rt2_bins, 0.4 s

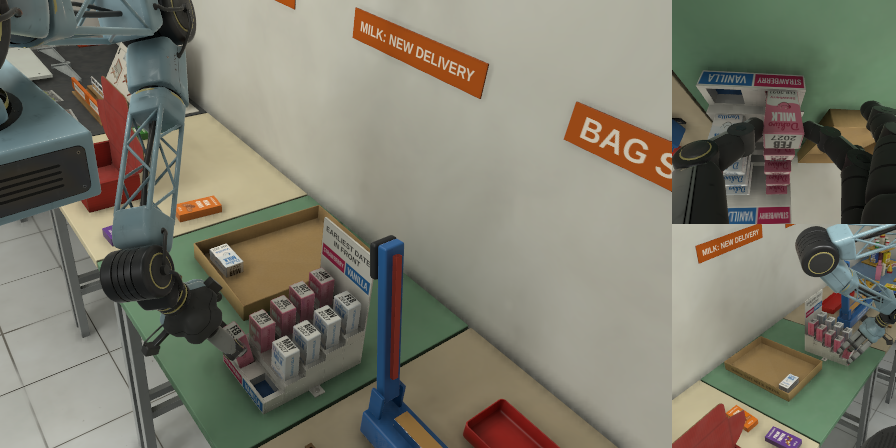R 398 -19 104, 56 0 -83, 6 100 4, 41, tips 0 -34 176, 30 95 176, 0 30 178, -30 94 176. Camera -39 -698 925, 59 57 -57, 73 -67 8

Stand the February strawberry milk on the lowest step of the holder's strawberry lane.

0 140 127 121 132 159 128 212 128 128 128 128 128 128 128 128 128 128 128 128
